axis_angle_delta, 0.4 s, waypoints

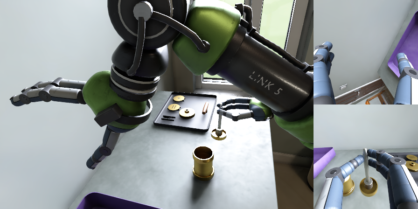R 482 -91 195, 99 12 -9, 12 -99 0, 5, tips 0 -11 145, 12 11 146, -12 11 147. L 683 342 410, 87 18 -46, -45 -9 -89, 126, tips 0 75 145, 12 -74 147, -12 -74 147. Base. Camera 429 525 598, 37 -78 -51, -93 -36 -12

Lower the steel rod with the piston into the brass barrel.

right position: 3.5 10.1 5.0; rotation: -0.05 -0.04 1.00 3.5; gripper: 0.0; thumb: 0.0 0.9 -0.4; index: 0.0 -0.5 -0.2; middle: 0.0 -0.8 -0.3
left position: 0.0 0.0 0.0
base: 0.0 0.0 0.0
